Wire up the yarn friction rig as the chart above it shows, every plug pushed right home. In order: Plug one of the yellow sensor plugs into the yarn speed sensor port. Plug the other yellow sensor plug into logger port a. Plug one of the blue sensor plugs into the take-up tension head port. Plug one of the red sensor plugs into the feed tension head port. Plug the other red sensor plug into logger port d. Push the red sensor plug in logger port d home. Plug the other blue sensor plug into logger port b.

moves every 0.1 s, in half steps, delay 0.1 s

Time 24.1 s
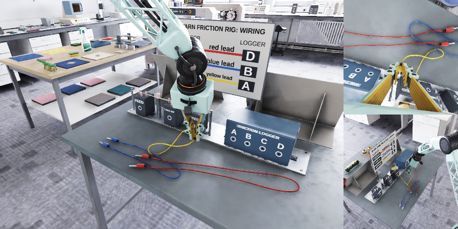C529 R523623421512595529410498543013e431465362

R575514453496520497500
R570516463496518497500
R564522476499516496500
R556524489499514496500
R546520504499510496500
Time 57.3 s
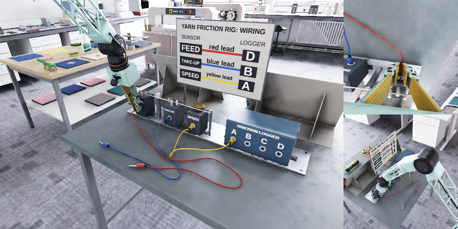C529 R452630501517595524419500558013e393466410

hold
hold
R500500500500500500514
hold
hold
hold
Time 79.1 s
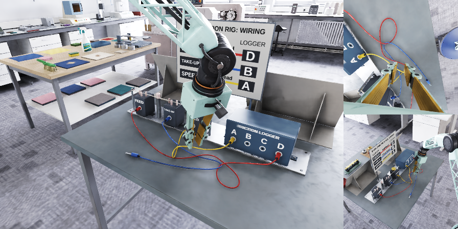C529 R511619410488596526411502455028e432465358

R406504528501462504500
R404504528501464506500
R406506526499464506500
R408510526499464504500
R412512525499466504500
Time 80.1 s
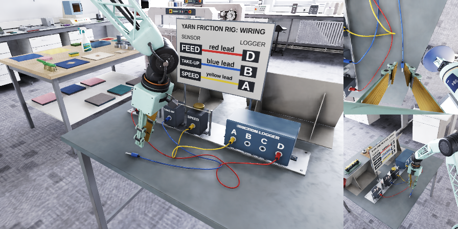C529 R467625422474595514452500412028e418459370

R471510508502488502500
R483506504
R494502501500498502500
hold
hold
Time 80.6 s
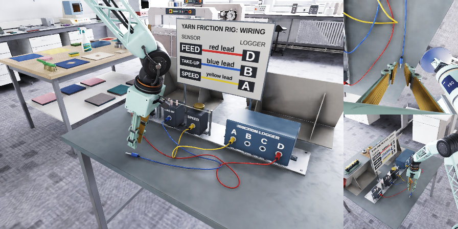C529 R462627423472595513459500409028e417459371

R502512500
R502524500500498500500
R500536500500496500500
R498538500500496500500
R500538500
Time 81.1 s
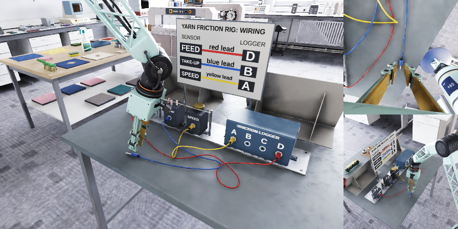C529 R462632423471595512460500408028e421463374

R500534500500498500500
R500528500
R500524500
R500516500
R500512500
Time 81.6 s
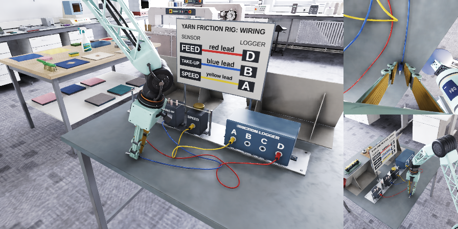C529 R462641424471595512462499408028e426466377

hold
hold
hold
R500500500500500500472
hold
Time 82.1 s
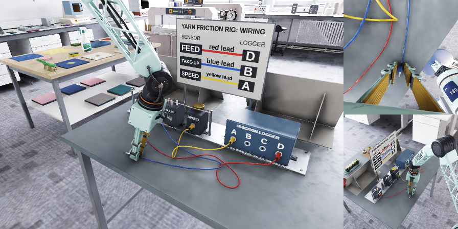C529 R462642424471595512462500408028e426467377

hold
hold
hold
hold
R500492500
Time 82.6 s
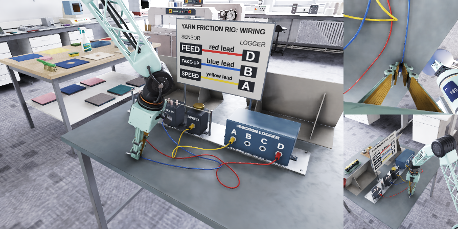C529 R462642424471595512462500408013e426467377

R500474498500502500500
R506456497500508500500
R512442498500516500500
R525444495500522500500
R540450491500528502500
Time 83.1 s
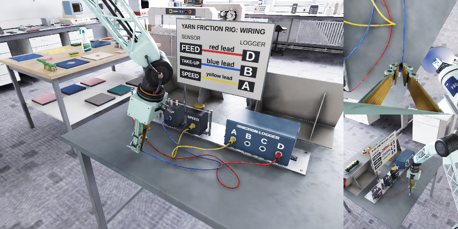C529 R464631423473595514454500411013e421462373

R554462487502534502500
R565474484502536500500
R567484483500538500500
R571492483500538500500
R571496481500536498500
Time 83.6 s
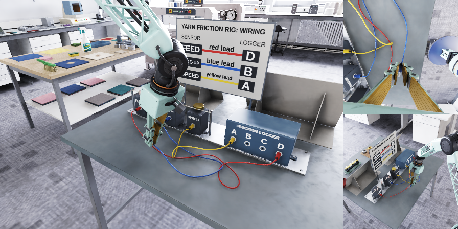C529 R481623419478595523425499434013e424460363

R571498481501536496500
R569500479501538496500
R569500479498538498500
R571500479498536498500
R571500481501536496500
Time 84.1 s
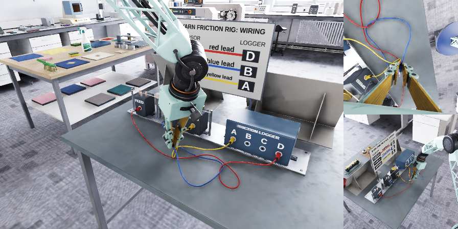C529 R501623413487595529407498463013e430463358

R571500479501538496500
R569500479501538496500
R571502481499538496500
R569502481498536498500
R571500481499536496500
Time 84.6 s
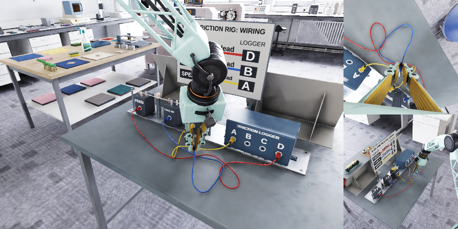C529 R520623408498595531400498497013e436466354

R571500479501538496500
R569502481501538496500
R569506483499536496500
R568508487499536496500
R564510488498536498500
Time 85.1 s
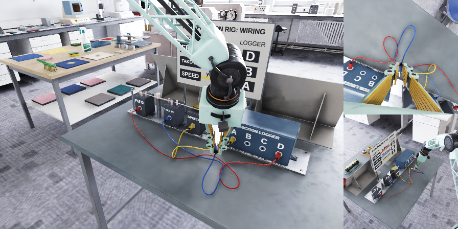C529 R539624403508595530405499531013e442471353

R560514492499532496500
R553516497499528496500
R548518504501526496500
R545520510501522496500
R540514515499516496500
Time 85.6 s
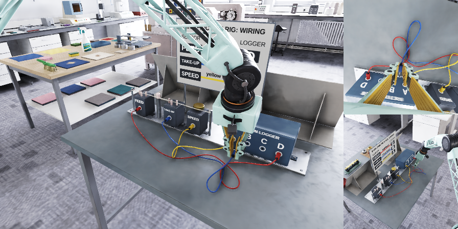C529 R553628403516595527416499555013e449477355

R531510522498510498500
R523508525
R517504520501502496500
R510502513
hold
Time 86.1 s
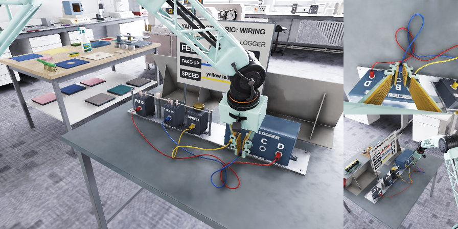C529 R560630408518595525419500559013e452481359

hold
hold
hold
R500500500500500502500
R501500504497502504500
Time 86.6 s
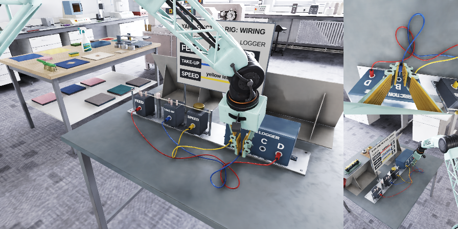C529 R560630408519595525419500559013e452481358

R505502507497502504500
R509502509498502502500
R507500509
R505498511
R507498509
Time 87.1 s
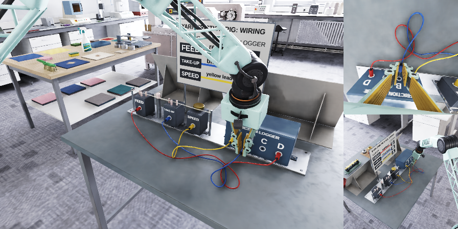C529 R561630410517596524420499560013e453483361

R507500509
R507500509
R507500509
R507500509
R507502511
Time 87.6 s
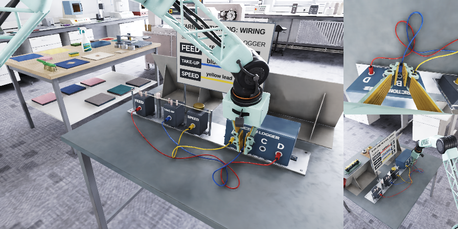C529 R563630413517596524420499560013e454485362

R507502509
R507500509
R507500509
R509500511
R509500511
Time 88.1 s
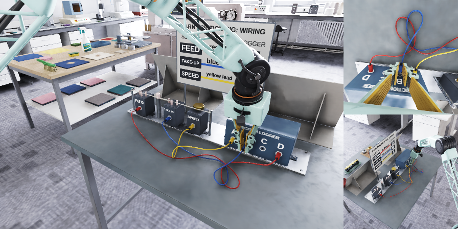C529 R564630415517596523420499560013e455487363

R509500511
R511500511
R510500513
R512500516
R512500516
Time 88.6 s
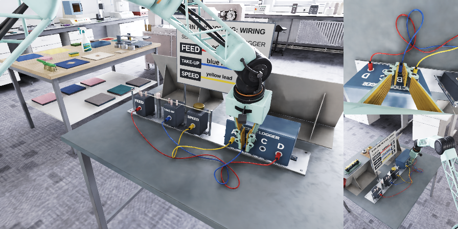C529 R566630416516596523420499560014e456488364

R510500513
R510500513
R510500513
R512502514
R511502511
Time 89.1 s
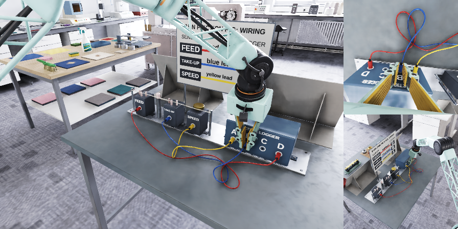C529 R567630418516596522420499560014e457490365

R507502509
R503502504
R502502502
R500502500
hold
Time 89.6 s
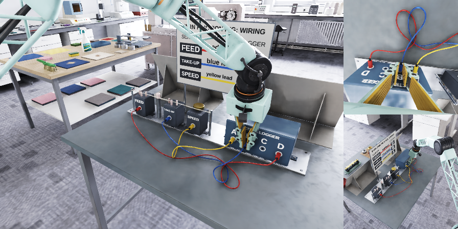C529 R567630418517596523420500560013e457489365

hold
R500502502500500500514
hold
hold
hold
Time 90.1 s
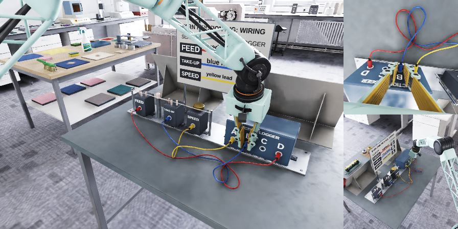C529 R567630419517596523420500560028e456489365

R500498498
hold
hold
hold
R497482496
R493462489
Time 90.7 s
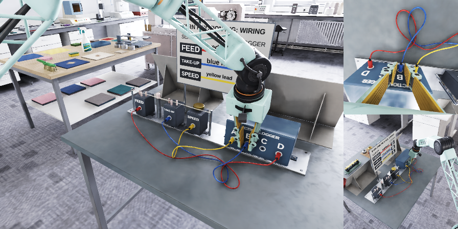C529 R567630418517596523420500560028e456488365

R485440480
R478430471
R469422458500500502500
R464418449
R461418446
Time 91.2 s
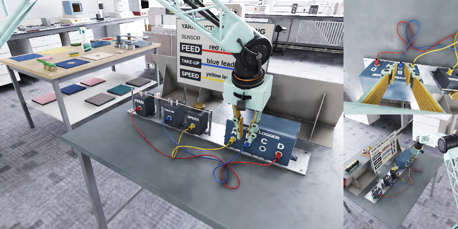C529 R561612410518595524420500560028e445474357

R460420448
R464428451
R467436457
R473448464
R478454469
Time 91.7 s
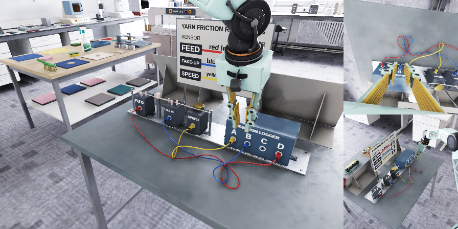C529 R551592397519595524420500560028e431462348

R483464476
R486474482
R491488491
R497496496
hold
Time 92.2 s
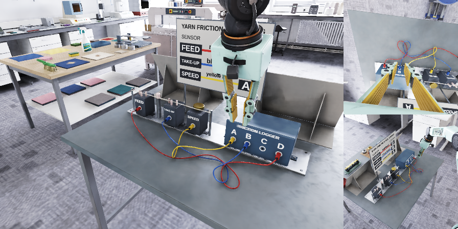C529 R548585392518596524420500560028e427458346

R502500500
hold
hold
hold
hold
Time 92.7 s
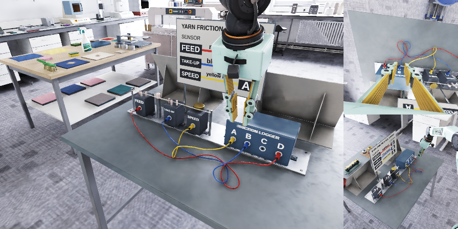C529 R548585392517596523420500560028e428459346

hold
hold
hold
hold
hold
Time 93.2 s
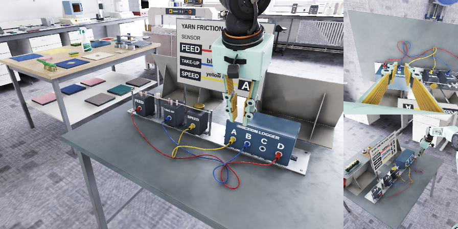C529 R548585392517596523420500560028e427459346

hold
hold
hold
hold
hold
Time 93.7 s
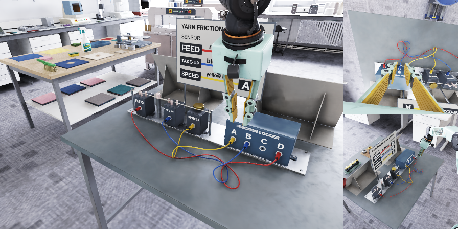C529 R548585392517596523420500560028e427459346

done
